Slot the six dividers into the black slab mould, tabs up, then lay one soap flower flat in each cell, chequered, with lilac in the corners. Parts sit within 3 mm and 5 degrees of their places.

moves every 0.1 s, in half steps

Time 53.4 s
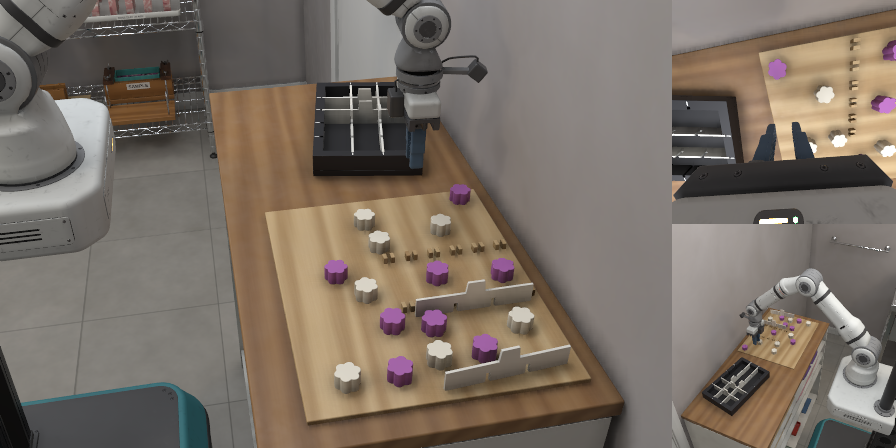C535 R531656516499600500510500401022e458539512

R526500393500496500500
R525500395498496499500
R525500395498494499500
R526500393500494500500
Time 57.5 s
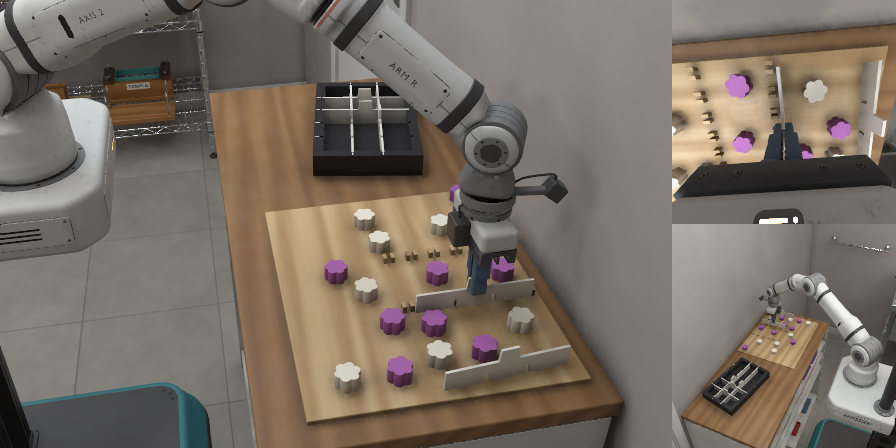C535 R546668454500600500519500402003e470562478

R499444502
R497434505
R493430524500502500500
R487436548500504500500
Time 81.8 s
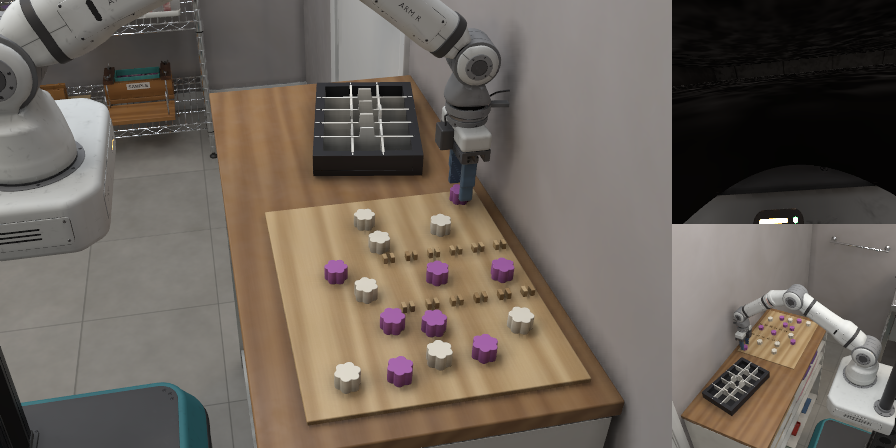C535 R550672522500600500517500401046e473562514

hold
R500498500
hold
hold
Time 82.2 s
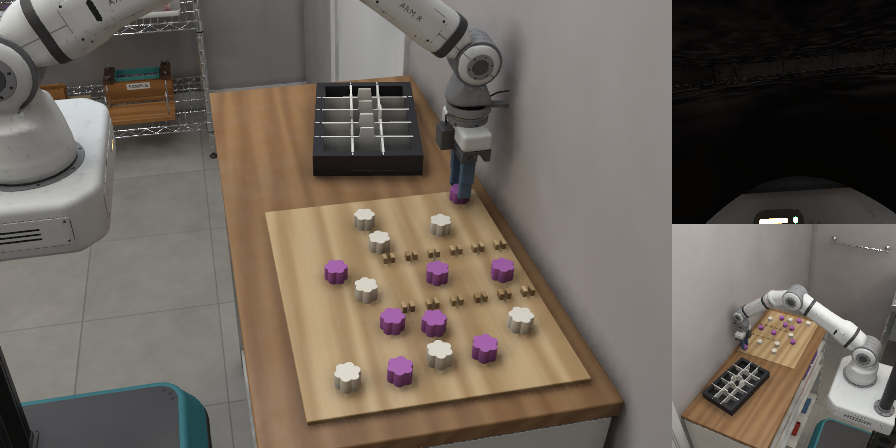C535 R550672522499600500517500401031e473562514

R500496500
R500492500
R500482500
R498466499
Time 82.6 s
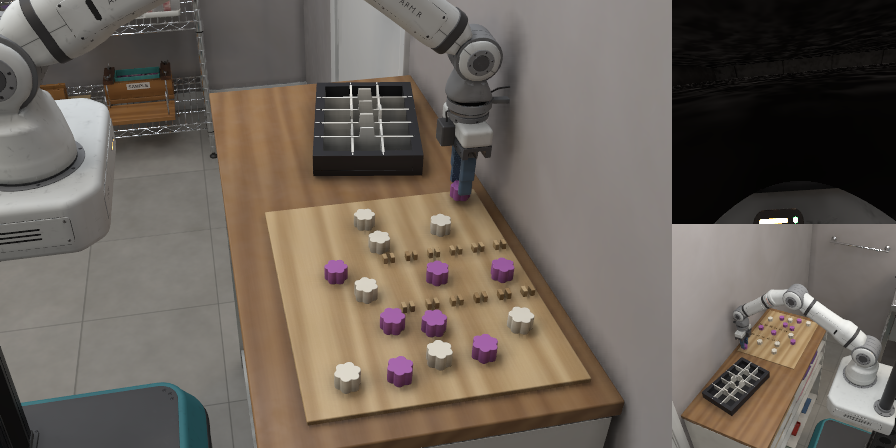C535 R551670522500600500517500401031e473561514

R495446504499492497500
R488428514498480496500
R476428535495470497500
R462444554493466496500
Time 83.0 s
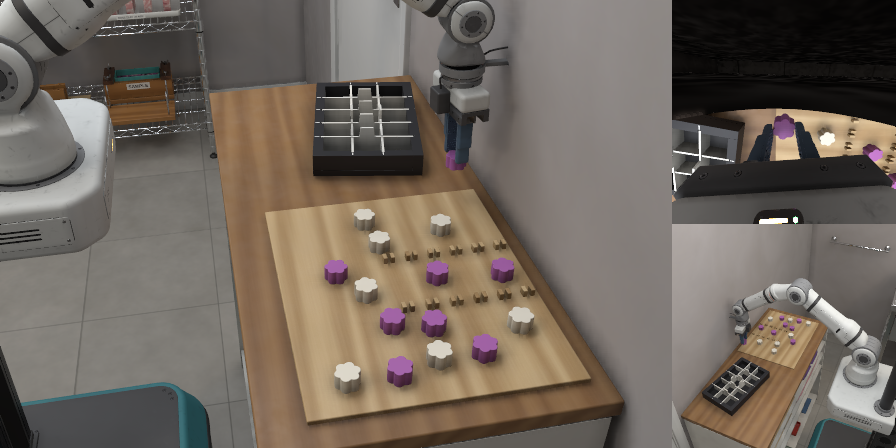C535 R547656527502600497532497405031e467552516

R451468566493464496500
R445486572493462496500
R444496574492462498500
R445502577492462498500
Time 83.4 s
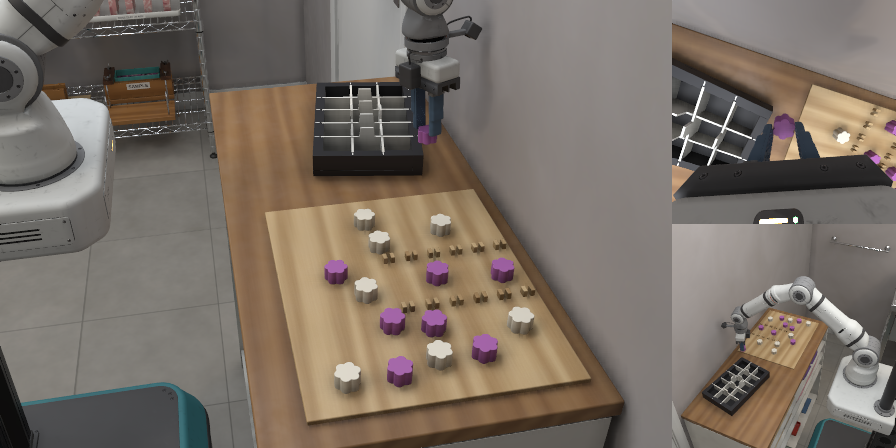C535 R538653540506600494553491416031e459543525

R450506573494466499500
R452514565497474498500
R464516547498484499500
R481516526
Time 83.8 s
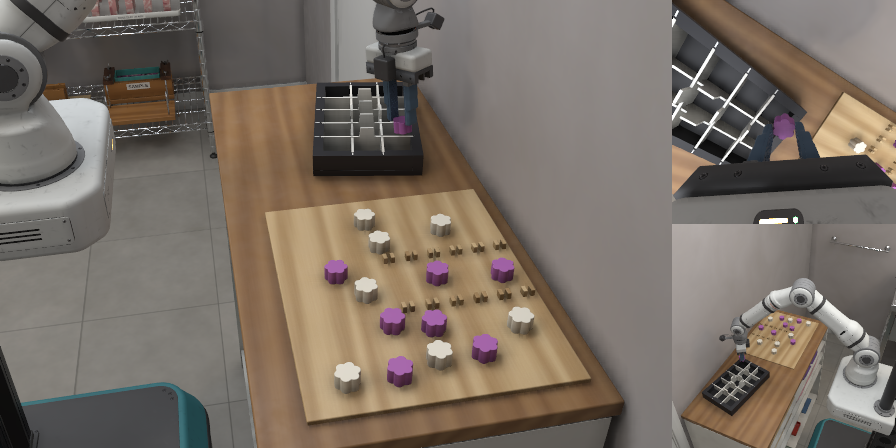C535 R528656554509599491569488428031e454540532

R494512510
R498506503500500500500
hold
hold
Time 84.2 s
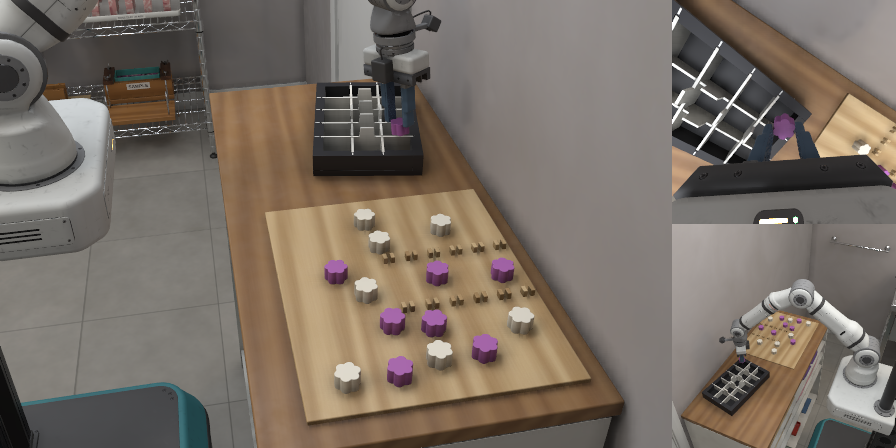C535 R527657555509599491569488428031e455541533

hold
hold
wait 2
R501514498
R502528497
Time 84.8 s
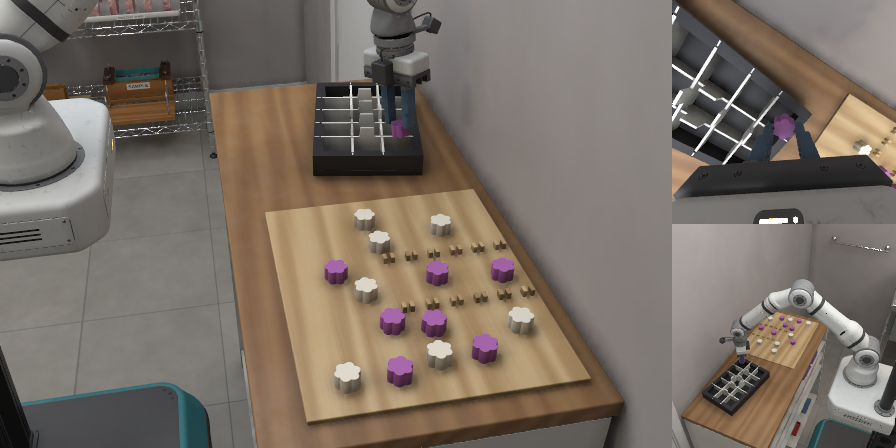C535 R527659554509599491569488428031e455541533

R502540497
R501540498
R500534500
R499524502
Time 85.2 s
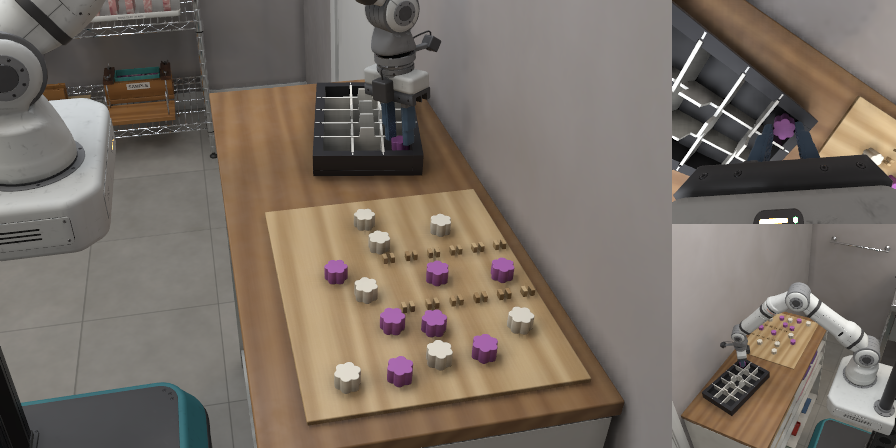C535 R528667554508599491569488428031e458545534

R494512506500498500500
R491504508501498503500
R492504507507500508500
R499508502513500514500
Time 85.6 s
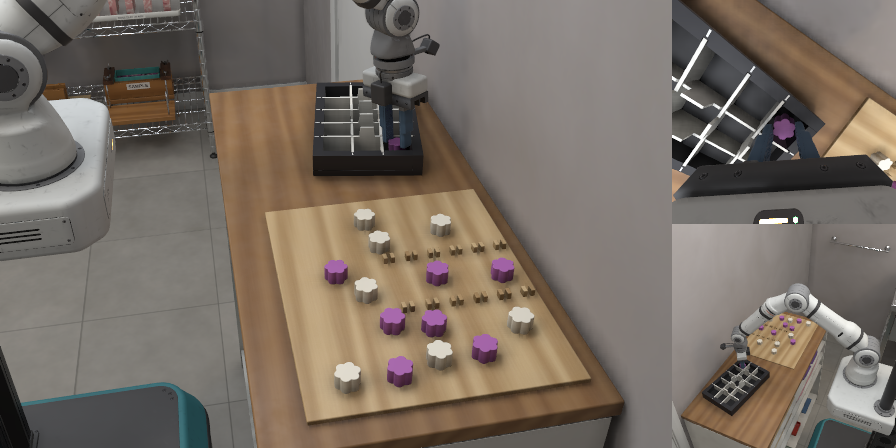C535 R527668555505600494569493428031e459547535

R501510498514500512500
R501508498509500508500
R501502498
hold
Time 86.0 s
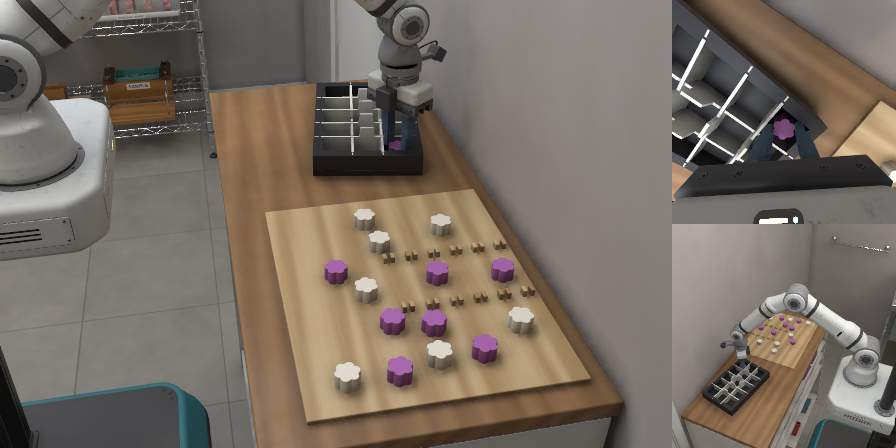C535 R527670555500600500570500428031e461549532

hold
R501500498500500500510
R501500498500500500503
hold
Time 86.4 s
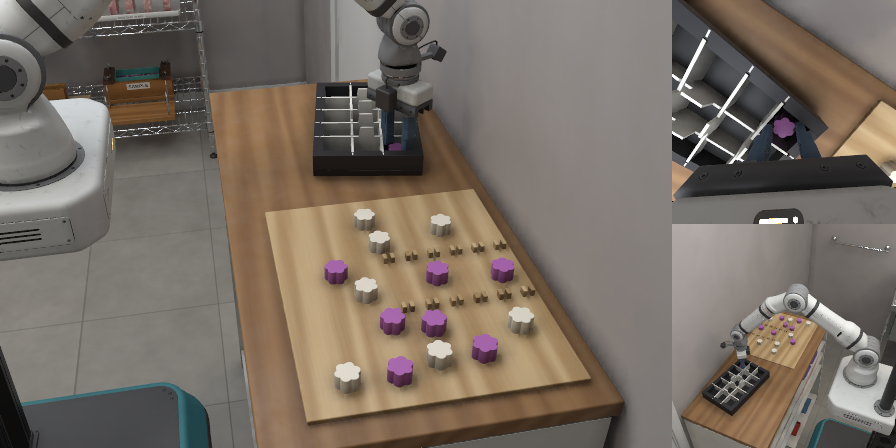C535 R527670555500600500570500428033e461549532

R501498498
hold
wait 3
R501498498498500499495
hold
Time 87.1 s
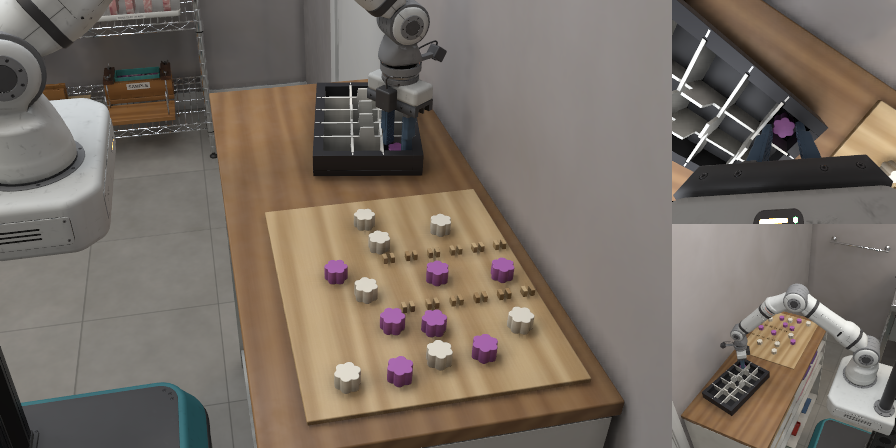C535 R527670555500600500570500428033e461549532

hold
hold
R500498500
R500496500
R500490500
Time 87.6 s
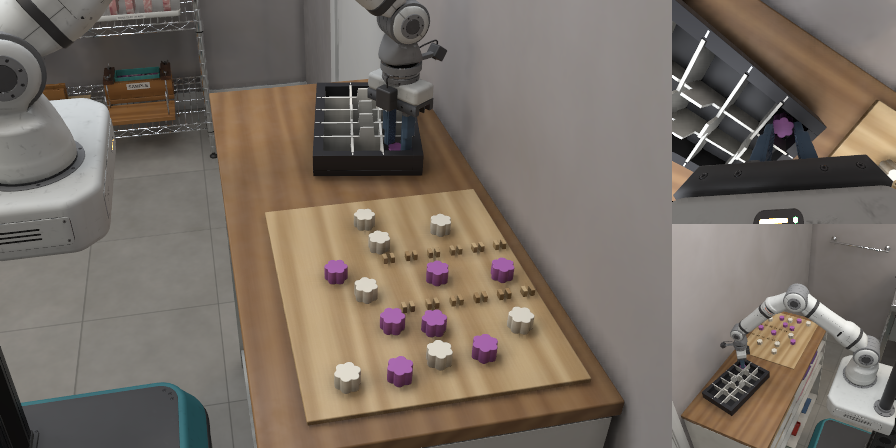C535 R527669555500600499570500428028e461548532

R500478500
R497464494500504500500
R491448479500512500500
R484446454500518500500
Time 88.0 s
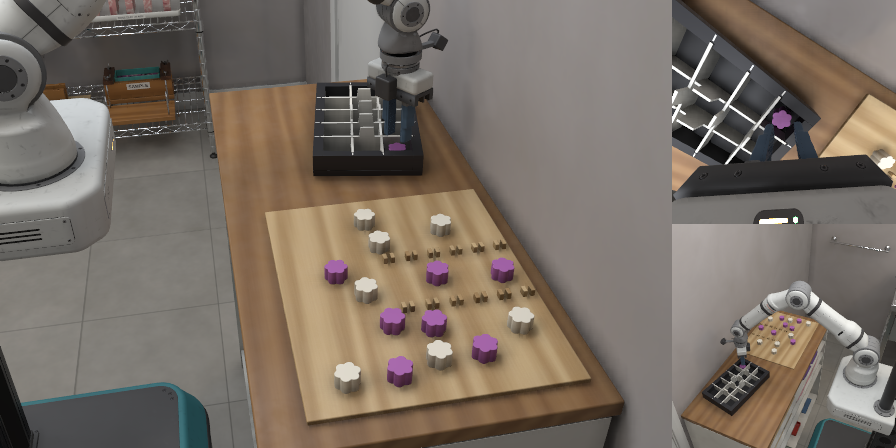C535 R527664554500600499568500427028e458544531

R477458427500522500500
R471476410500526500500
R468490402500528500500
R468496402500528500500
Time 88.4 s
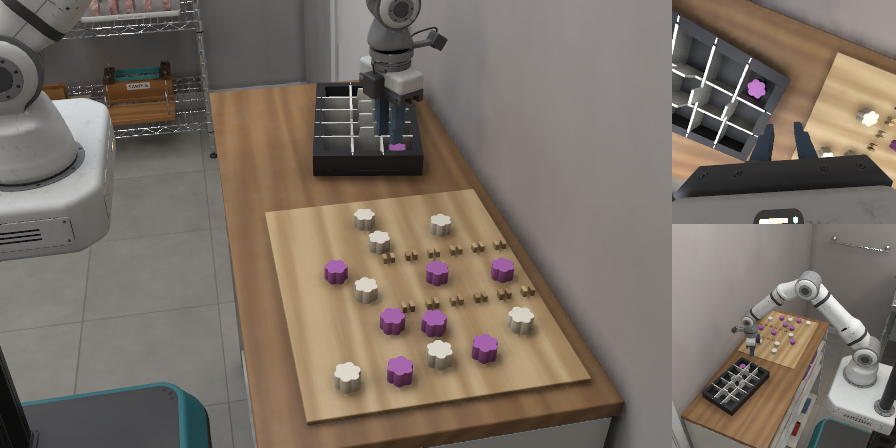C535 R522656539500600500555500416028e453535521

R468500402500528500500
R468502402500528500500
R468508402499528502500
R471514410499524502500
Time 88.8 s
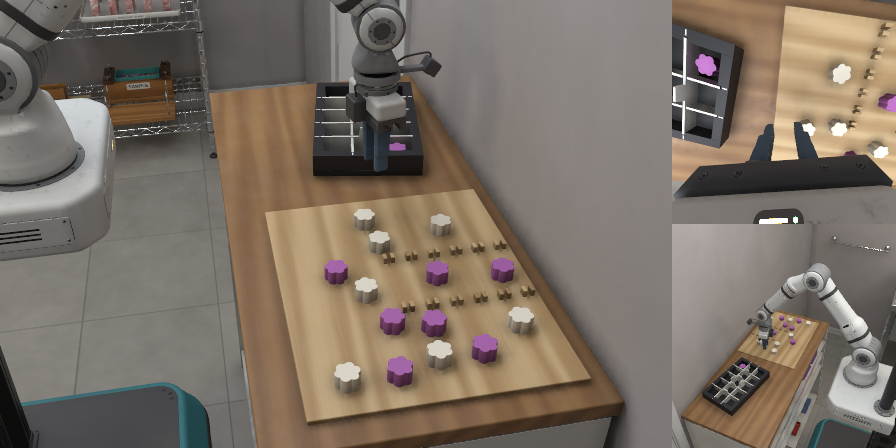C535 R514657516500600500535500406028e450530511

R475522426500518500500
R483522449500510500500
R491518474
R498512492
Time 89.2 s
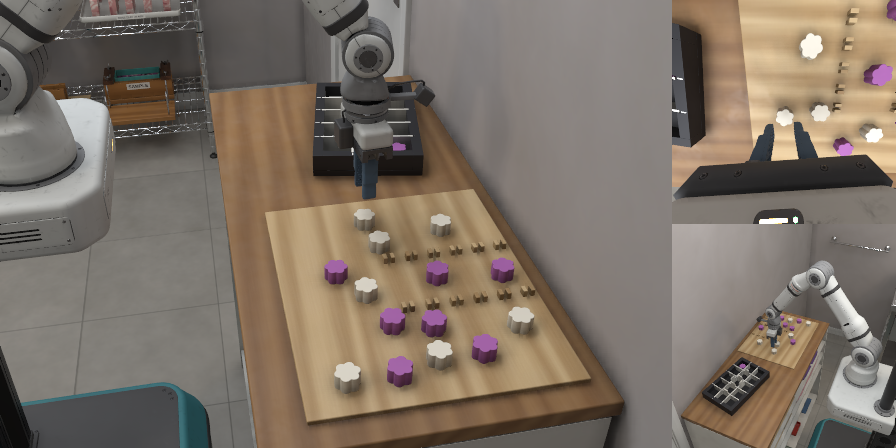C535 R510661505500600500526500404028e451531505

hold
hold
R500500500
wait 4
R500504500500500500518
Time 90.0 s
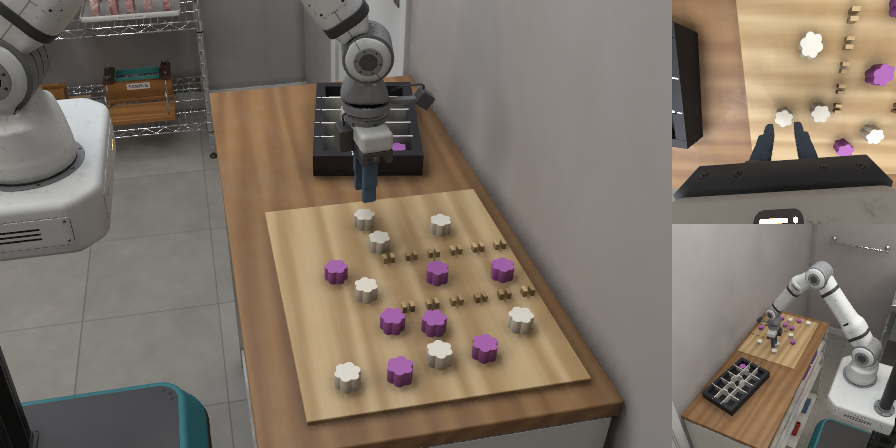C535 R510662504500600500527500404028e451531505

R500512500
R498524499
R500536500
R500538500500502500500
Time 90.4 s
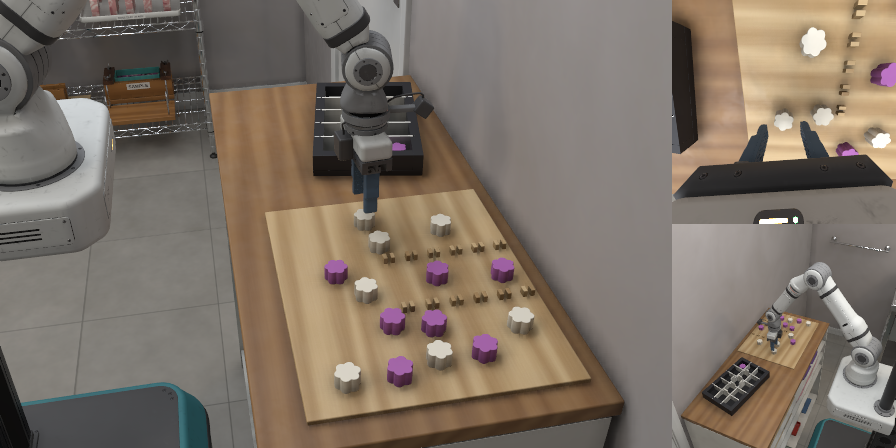C535 R510667504500600500527500404046e454534505

R500532500
R500522500
R498514499
hold
